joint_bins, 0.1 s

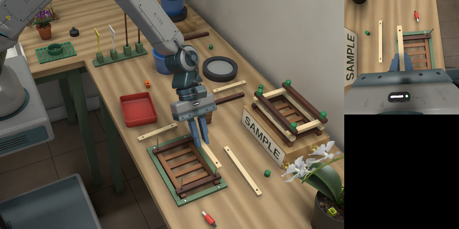R joints 18 43 -13 102 -49 29 -73, 516 -369 82, -1 -57 -82, -100 2 0, 13. Torso joints 539. Base. Camera 129 -933 828, 34 64 -69, 89 -46 1

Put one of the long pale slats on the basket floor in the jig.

128 129 127 128 128 127 129 0 128 128 128 128
